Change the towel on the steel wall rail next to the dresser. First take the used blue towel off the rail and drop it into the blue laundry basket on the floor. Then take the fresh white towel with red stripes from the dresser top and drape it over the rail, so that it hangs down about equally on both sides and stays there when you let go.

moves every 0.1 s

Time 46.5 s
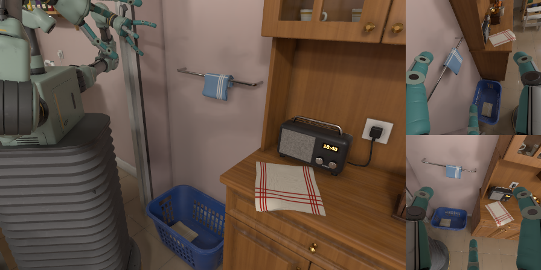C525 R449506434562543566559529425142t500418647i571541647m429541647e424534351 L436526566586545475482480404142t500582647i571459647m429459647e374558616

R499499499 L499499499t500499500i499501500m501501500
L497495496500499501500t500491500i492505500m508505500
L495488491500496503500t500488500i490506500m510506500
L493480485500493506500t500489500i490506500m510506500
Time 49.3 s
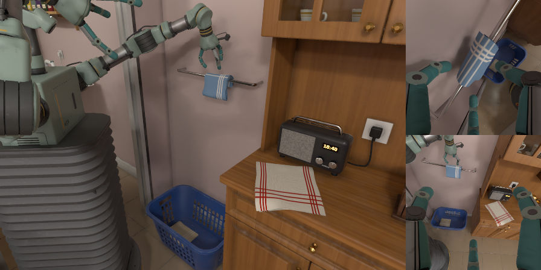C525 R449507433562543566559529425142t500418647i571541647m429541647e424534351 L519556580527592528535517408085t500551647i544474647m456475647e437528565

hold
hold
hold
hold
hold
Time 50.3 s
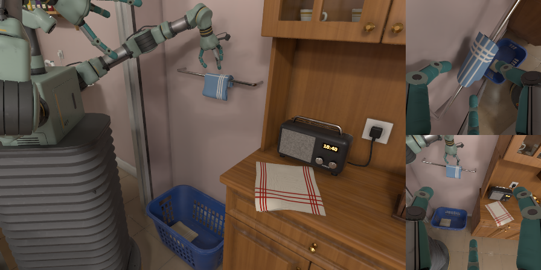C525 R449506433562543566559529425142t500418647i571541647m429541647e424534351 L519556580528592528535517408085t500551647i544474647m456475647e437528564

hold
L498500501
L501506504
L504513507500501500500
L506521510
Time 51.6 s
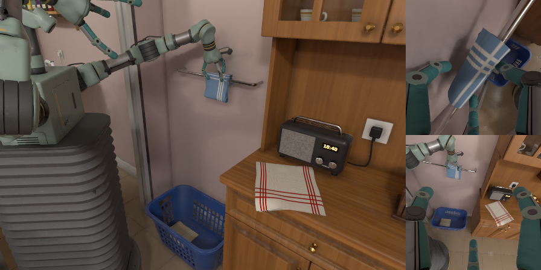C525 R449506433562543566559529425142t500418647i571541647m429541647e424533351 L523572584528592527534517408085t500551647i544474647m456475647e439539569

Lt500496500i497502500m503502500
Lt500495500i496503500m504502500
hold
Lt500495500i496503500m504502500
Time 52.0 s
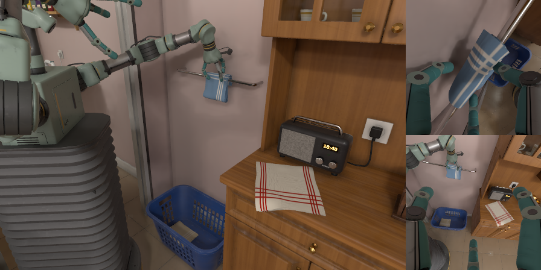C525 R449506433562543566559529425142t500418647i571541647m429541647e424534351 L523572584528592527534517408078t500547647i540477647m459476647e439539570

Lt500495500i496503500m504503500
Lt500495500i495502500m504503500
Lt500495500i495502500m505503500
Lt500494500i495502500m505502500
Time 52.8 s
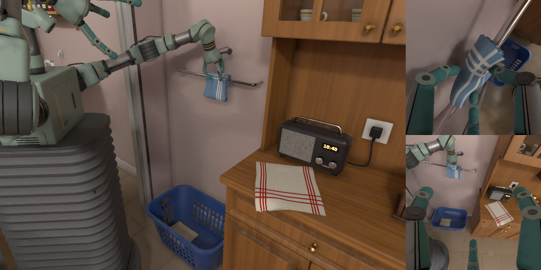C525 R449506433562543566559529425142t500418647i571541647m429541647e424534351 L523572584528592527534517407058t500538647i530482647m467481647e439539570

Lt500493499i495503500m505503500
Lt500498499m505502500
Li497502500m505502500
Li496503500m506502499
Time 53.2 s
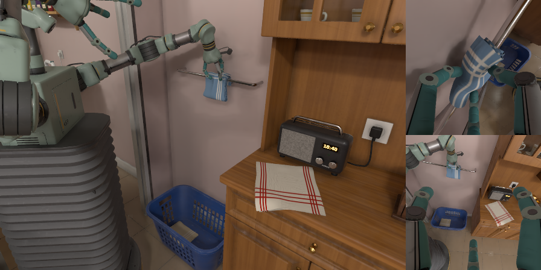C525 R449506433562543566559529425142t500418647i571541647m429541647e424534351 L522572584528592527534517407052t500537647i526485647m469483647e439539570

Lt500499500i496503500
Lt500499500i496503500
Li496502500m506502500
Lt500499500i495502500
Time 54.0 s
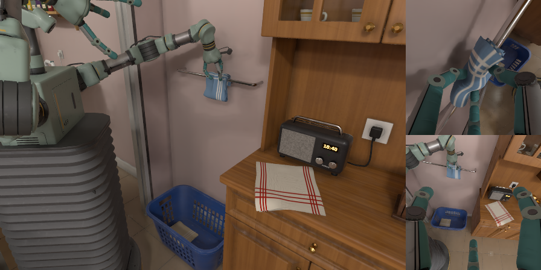C525 R449506433562543566559529425142t500418647i571541647m429541647e424534351 L522572584527592527534517407045t500538647i517490647m470486648e439539570

Li495503500
Li494504499
Li493504498m503499499
Li496502498
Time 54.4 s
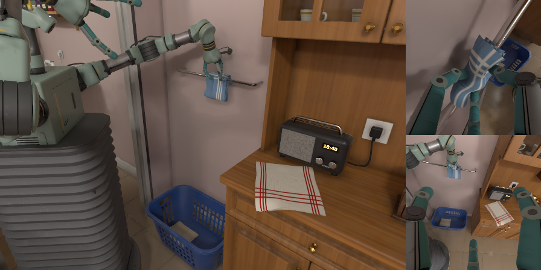C525 R449506433562543566559529425142t500418647i571541647m429541647e424534351 L523572584528592527534517407044t500538647i516491648m469485647e439539569

Lt500492498i489506494m512504497
Lt500485496i481510489m520508493
Lt500481494i476513485m525511490
hold
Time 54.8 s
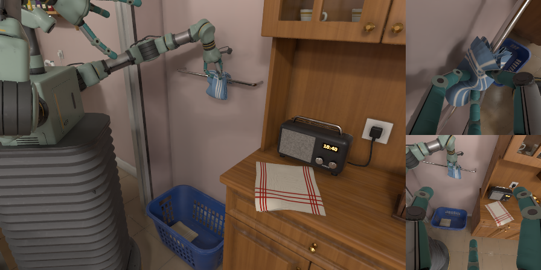C525 R449506433562543566559529425142t500418647i571541647m429541647e424534351 L522571583528592527534517407026t500530645i511494646m480493643e439539569

Lt500485495i478513486
Li479511488m515504495
Lt500491498
Lm515504494
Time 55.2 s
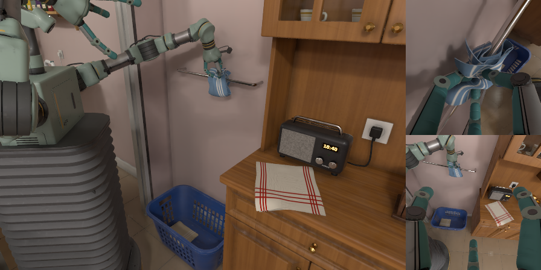C525 R449506433562543566559529425142t500418647i571541647m429541647e424534351 L522571584528592527534517407022t500525644i510495646m481494643e439539569

Lt500490498i478511487m516504494
Lt500490497
Lt500489496i477512486m517505493
L499502503t500481491i468517475m526510485
L499497503t500474487i462521465m533514477
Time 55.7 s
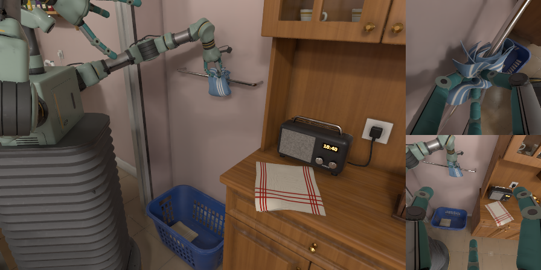C525 R449506433562543566559529425142t500418647i571541647m429541647e424534351 L522570584528592527534517407017t500521643i509496647m482496643e439539569

L499491502t500475487i461521463m534514476
L498485501i461521463
L495478498501499499500t500481490m531510479
L491466493503499497500i464520464
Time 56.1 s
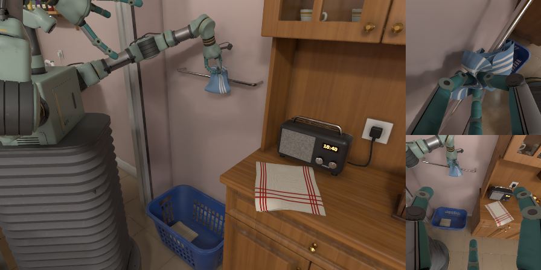C525 R449507433562543566559529425142t500418647i571541647m429541647e424534351 L522566584528592528534517408007t500515641i504498645m486500641e439536567

L487454489504499496500m531510479
L484447486505500496500t500481489
L485449486504500496500i465521464
L488458488503500497500m532510478
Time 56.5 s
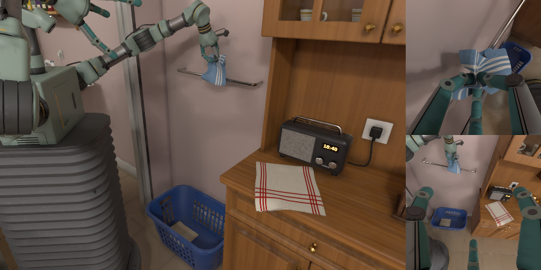C525 R449506433562543566559529425142t500418647i571541647m429541647e424533351 L518550580532589532535520409007t500515642i503498646m485500641e435527567

L492471492502500498500
Lt500480489i465520463
Lt500480488
Lm533510477
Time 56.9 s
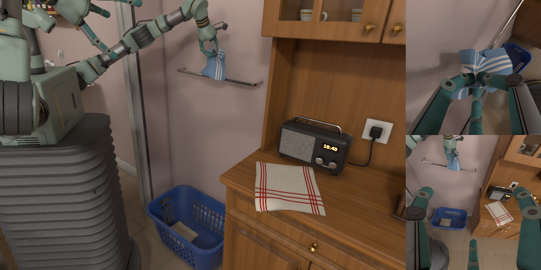C525 R449507433562543566559529425142t500418647i571541647m429541647e424534351 L517545578533588533536521409007t500515642i503498646m485500642e434523564

Li465521462
hold
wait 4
L496500492498501499500
L493502482495502499500
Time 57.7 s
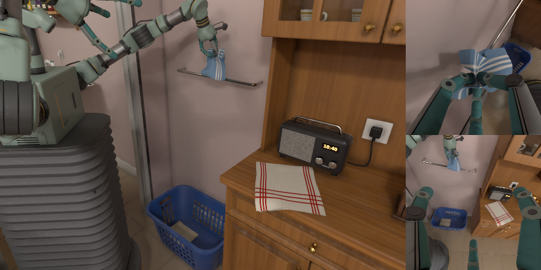C525 R449506433562543566559529425142t500418647i571541647m429541647e424534351 L517545577534588533535520409007t500515642i503498646m485500642e434523565

L489507467491503499500
L486513456487504499500
L483524451485505499500
L482535451485507500500
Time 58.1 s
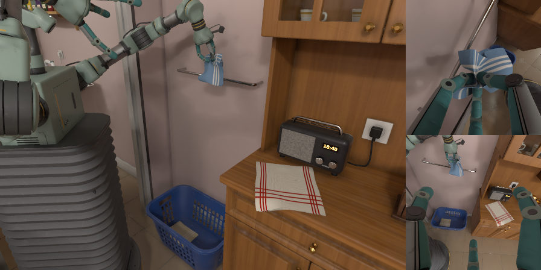C525 R449506433562543566559529425142t500418647i571541647m429541647e424534351 L513550563536591519531507405007t500515642i503498646m485500642e432526571

L481548460488507500500
L482558470491508501500
L484565483495507502500
L486568493498507502500
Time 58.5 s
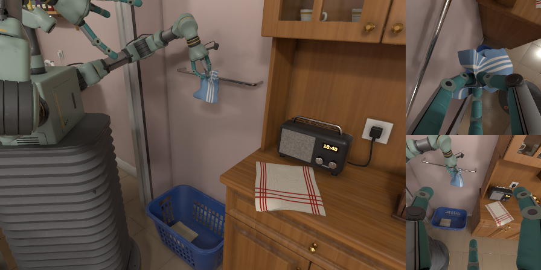C525 R449506433562543566559529425142t500418647i571541647m429541647e424534351 L508569553536593508523499403007t500515642i503498646m485500642e430538581

L487570500500506502500
L488571504501506502500
L488571505502506502500
L489571506502506502500
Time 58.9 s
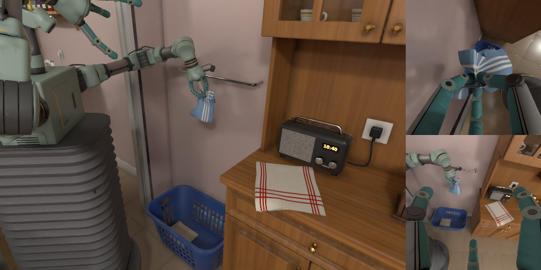C525 R449506433562543566559529425142t500418647i571541647m429541647e424534351 L505592554535594507517501401007t500515642i503498646m485500642e428552588

L489571505502506501500
L489571505502506501500
L489571505502506502500
L489570505502506502500
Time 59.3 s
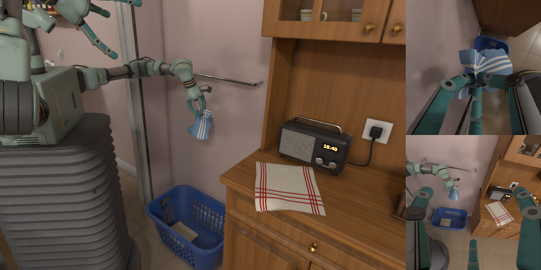C525 R449506433562543566559529425142t500418647i571541647m429541647e424534351 L502616556533594507510504401007t500515642i503498646m485500642e425565593

L489570506502506502500
L488570506502506501500
L488571505502506501500
L488571505502506501500
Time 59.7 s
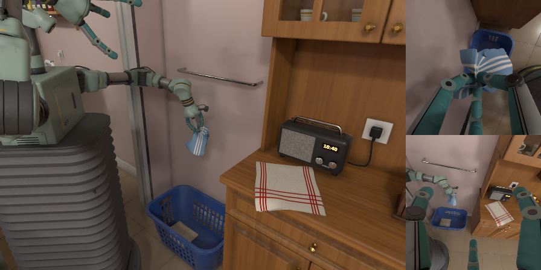C525 R449506433562543566559529425142t500418647i571541647m429541647e424534351 L498639558532594507503506400007t500515642i503498646m485500642e422577595

L489571505502506502500
L489571506502506502500
L489570505502506502500
L489570505502506501500
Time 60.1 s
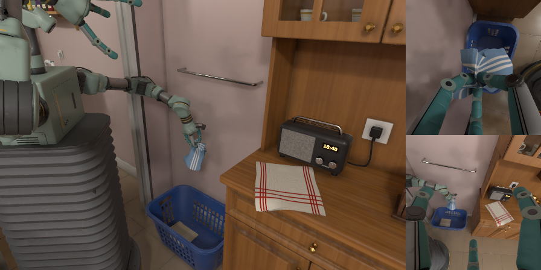C525 R449506433562543566559529425142t500418647i571541647m429541647e424534351 L495663560530595507497508400007t500515642i503498646m485500642e420588593

L489570505502507501500
L489571505502506501500
L489571506502506501500
L489571505502506501500
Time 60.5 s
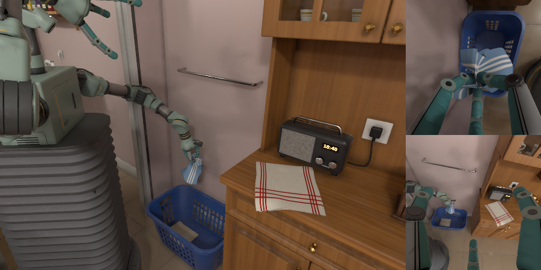C525 R449506433562543566559529425142t500418647i571541647m429541647e424534351 L492686561529595507490510401007t500515642i503498646m485500642e419600590

L489570505503506501500
L489569505502506501500
L489565505502506501500
L490560505502505501500
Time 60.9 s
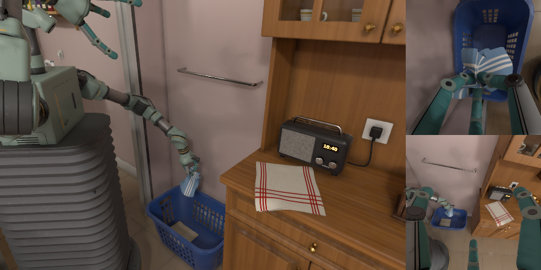C525 R449506433562543566559529425142t500418647i571541647m429541647e424534351 L489709563528596507483512402007t500515642i503498646m485501642e418612582

L492548503502504501500
L493535502502503501500t500480488i465520463
L496519502t500488494i476514477m524505487
L497508501t500504501i502499495m504493500
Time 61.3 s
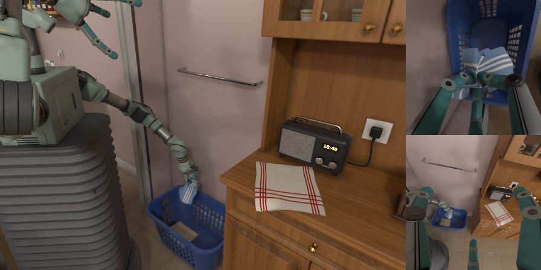C525 R449506433562543566559529425142t500418647i571541647m429541647e424534351 L487721564527596508480514403007t500516642i503498646m485500642e418620575

Lt500515504i523487500m489484504
Lt500518505i526485501m486483505
Lt500517504i526484502m483484504
Lt500506501i512493501m492494502
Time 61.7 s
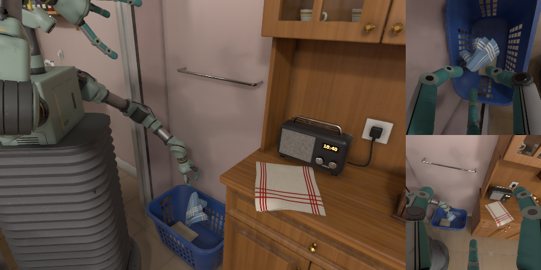C525 R449506433562543566559529425142t500418647i571541647m429541647e424534351 L487721564527596508479514403051t500534647i528484646m472483647e418620575

Li503498500m498499500
Lt500498500i498501500m501502500
hold
Lt500499500
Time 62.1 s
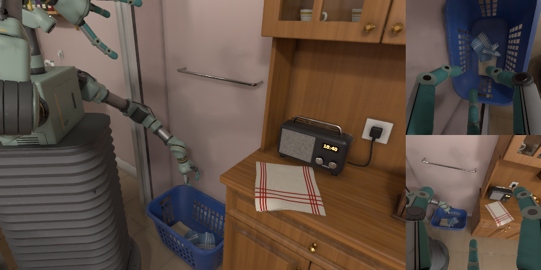C525 R449506433562543566559529425142t500418647i571541647m429541647e424534351 L487721564527596508479514403050t500533647i528484646m472483647e418620575

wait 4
L500498500
hold
hold
hold
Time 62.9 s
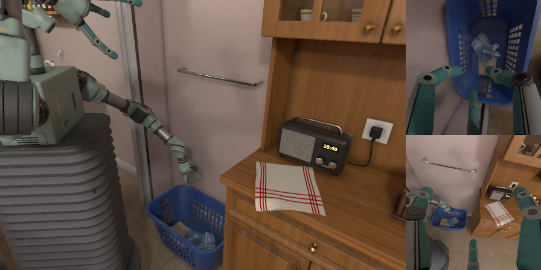C525 R449506433562543566559529425142t500418647i571541647m429541647e424534351 L487721564527596508479514403049t500532647i528484646m472484647e418620575

L500499500
hold
hold
R505505501499501500500t500508500i493496500m507496500 L499489498498498501500t500509500i507496500m493496500
R512511501497502500500t500512500i490494500m510494500 L498480496497496502500t500513500i511494500m489494500
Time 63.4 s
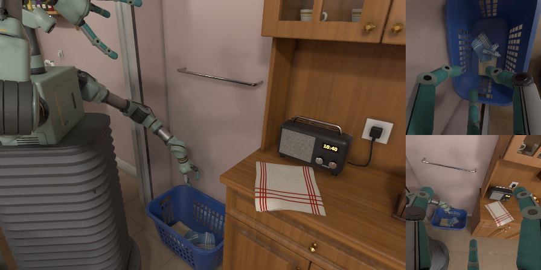C525 R449507433562543566559529425142t500420647i570540647m431540647e424534351 L487721564527596508480514403051t500534647i529484646m471483647e419620575

R523522502495503500500t500511500i490494500m510494500 L497466494495493504500i510494500
R532530502493504501500t500509499i491495499m509495499 L497458492493491506500
R540538502491504501500t500506500i491495500m509495500 L497452491492489507500
R546543502490505501500t500505500i491495500m509495500 L497450491492488507500e502476518
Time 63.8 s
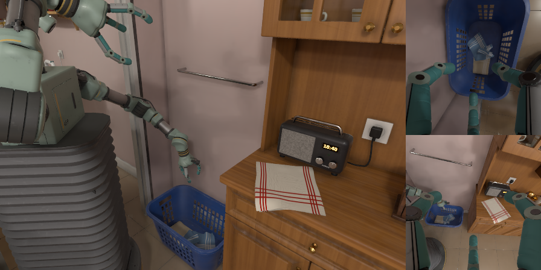C525 R459516434564548560556524421116t500433647i557533647m444533647e426538350 L487709561521598504488507401073t500545647i538478646m461478647e419613581

R549545502489506501500t500505500i490494500m510494500 L496449490492488507500
R549546503489506501500t500507500i491495500m509495500 L496448490492488507500
R549546503489506501500t500508500i496498500m504498500 L496448490492488507500
R549547503489506501500t500508500i497498500m503498500 L496449490491488507500
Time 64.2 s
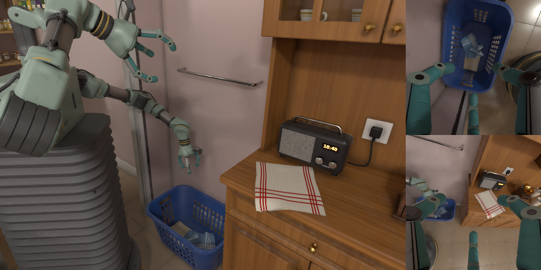C525 R475531434567555550551515415096t500441647i547527647m453527647e430543352 L485693558514599498502497400074t500545647i539478646m461478647e419605587

R550547502489506501500t500499500i495497500m505497500 L497449490491489507500
R550547502489506500500t500510500i480488497m520488497 L497449491491489507500
R550547502489506500500t500503500i500500499m500500499 L497448491492489507500
R549547503489506500500t500503500i501500500m499500500 L496449491492488508500
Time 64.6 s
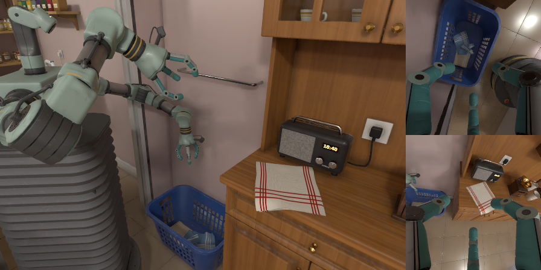C525 R492547435569561538545505411073t500449647i535520646m465520646e435548355 L484677555507599489515488402074t500545647i539478646m461478647e420597591

R549546503489506501500t500499500i510506501m490506501 L496449490492488508500
R549546503490506501500 L496449490492488507500
R550546502490506501500 L496449490492488507500
R550547502489506500500 L496449491492488507500
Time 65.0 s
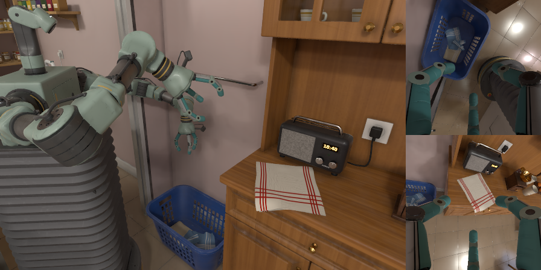C525 R507561436570566527540496408087t500447647i544525647m456525647e441552362 L484663552502598482528482406074t500545647i539478646m461478647e420590593

R550547502489506500500 L496449490491489507500
R549547503489506500500 L497449490491489507500
R549546503489507501500e523520534 L496449490491489507500
R549546503489506501500e522516536 L496449490492488507500
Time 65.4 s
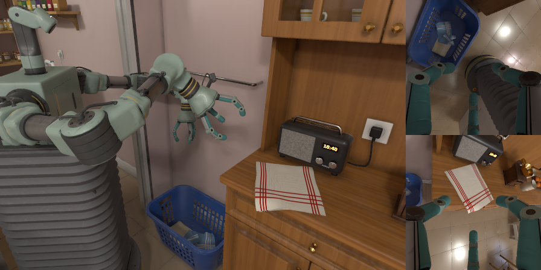C525 R526578436571569513533483407088t500447647i545526647m455526647e448557371 L482644548497596471543475413074t500545647i539478646m461478647e420583595

R550547502489506501500e521510539 L496449490492488507500
R550546502489506500500e520505542 L496449490492488507500
R549547501490506500500e518508543 L496449489492488508500
R547545500491505500500e518508547 L496449490492489508500
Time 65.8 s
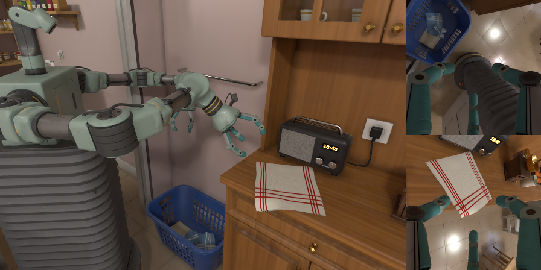C525 R542594437570571499527472408088t500447647i545526647m455526647e455560383 L481628545494592462556472422074t500545647i539478646m461478647e420578596

R543542498493504500500e515514544 L496449490492489507500
R538539497495503500500 L495452490492489507500
R533535496497502500500 L496457491493490506500
R530534495498502499500 L497466493494492504500
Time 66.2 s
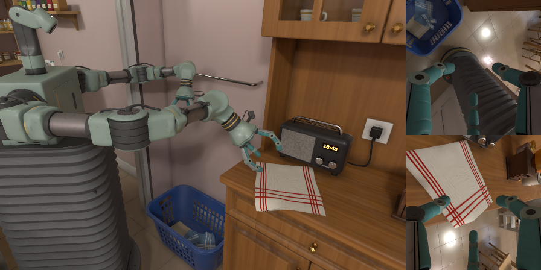C525 R556608436570571491524466409088t500447647i545526647m455526647e459564396 L480613542492588453568470432074t500545647i539478646m461478647e421573596

R529534494 L497479495
R528533494 L498489497498498501500
R523528494
R517522495 L499498499
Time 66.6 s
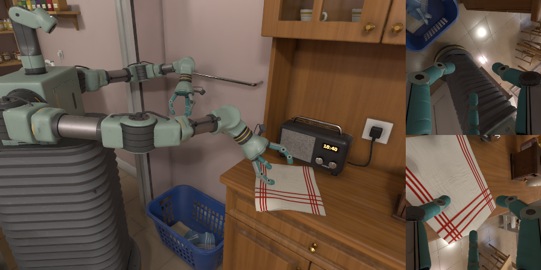C525 R566619435570571490522465409088t500447647i545526647m455526647e461572408 L480608541492586450571470436074t500545647i539478646m461478647e421571597

R509513496
R503506497500500500500
hold
hold
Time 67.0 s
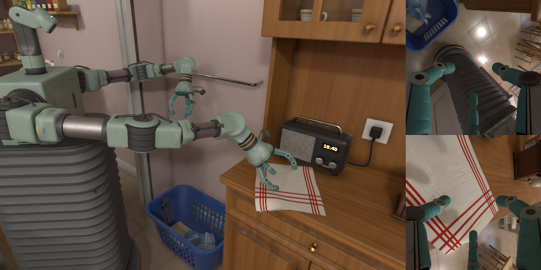C525 R569623434570571490522465409088t500447647i545526647m455526647e461575414 L480608541492586450571470436074t500545647i539478646m461478647e421571597

hold
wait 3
L498499498
hold
hold
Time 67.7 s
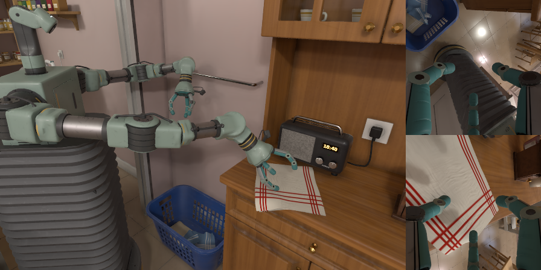C525 R569623434570571490523465409088t500447647i545526647m455526647e461575414 L480608540492586450571470436074t500545647i539478646m461478647e421571597

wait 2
R497500499
R496503499
R496505500
R496506500
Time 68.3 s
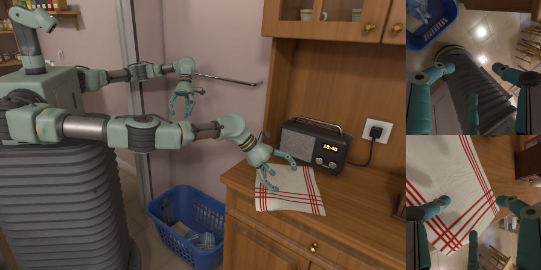C525 R569625434570571490523465409088t500447647i545526647m455526647e461575414 L480608540492586450571470436074t500545647i539478646m461478647e421571597

R497506500
R497506500
R496506499
R496505499
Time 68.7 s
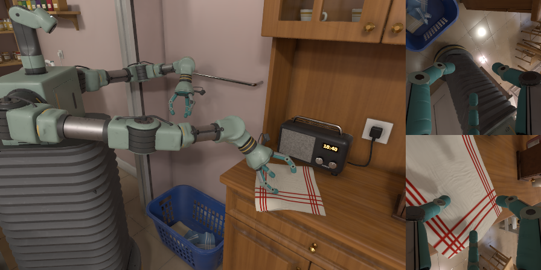C525 R569627434570571490523465409088t500447647i545526647m455526647e461577415 L480608541492586450571470436074t500545647i539478646m461478647e421571597

R496506498
R497506498 L499498498
R497506499
R497505499
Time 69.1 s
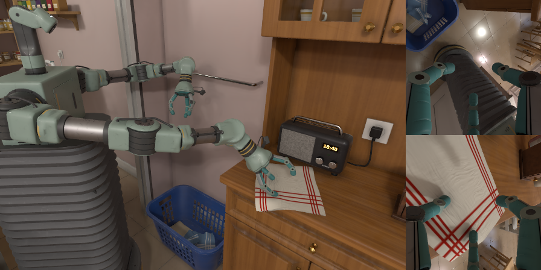C525 R569629434570571490523465409088t500447647i545526647m455526647e461578416 L480608540492586450571470436074t500545647i539478646m461478647e421571597

R496505499
R496505499
R496506499
R497499499
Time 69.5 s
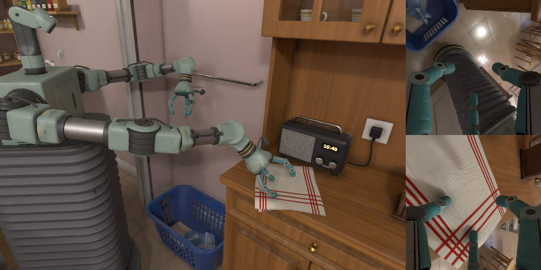C525 R569630434570571490522465409088t500449647i545526647m455526647e461579416 L480608540492586450571470436074t500545647i539478646m461478647e421571596

R497498498t500499500
hold
Rt500498500
hold
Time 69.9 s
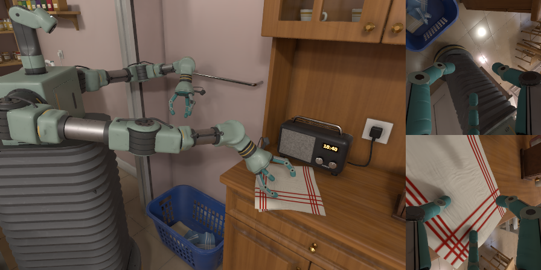C525 R569630434570571490523465409088t500448647i545526647m455526647e461579416 L480608540492586450571470436074t500545647i539478646m461478647e421571596

hold
R496500499
R496502499
hold
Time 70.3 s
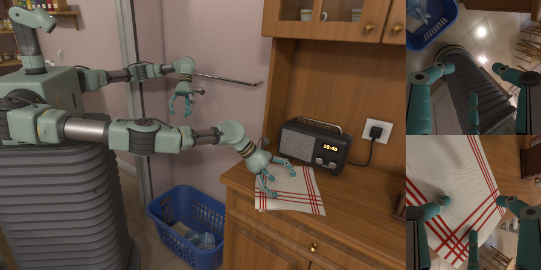C525 R569630434570571490522465409088t500448647i545526647m455526647e461579416 L480608540492586450571470436074t500545647i539478646m461478647e421571596

hold
hold
R497501499499499500500m499500500
Rt500503500i496498500m503497500
R496503498t500505500m504497500
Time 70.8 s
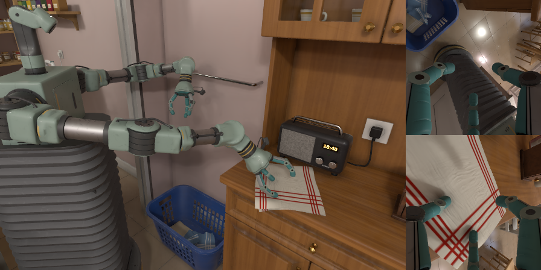C525 R569630434570571490523465409086t500449647i544525647m456526647e461579416 L480608540492586450571470436074t500545647i539478646m461478647e421571596

R496505498
R496505498t500505500i496497500m504497500
R496505497t500505500i496497500m504497500
R496505497t500505500i496497500m504497500
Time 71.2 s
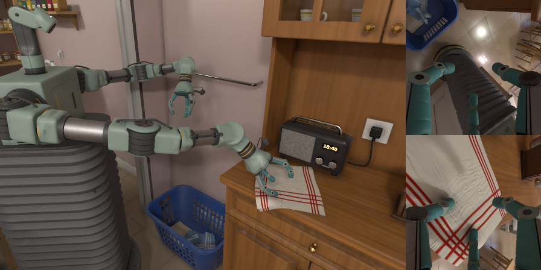C525 R569631435570570491523465409074t500456646i539522647m461523647e461579416 L480608540492586450571470436074t500545647i539478646m461478647e421571596

R496505497t500505500i496498500m504497500
R496505497t500504500i495498500m504497500
Rt500504500i495498500m504497500
R496504497t500504501i495498500m504496500
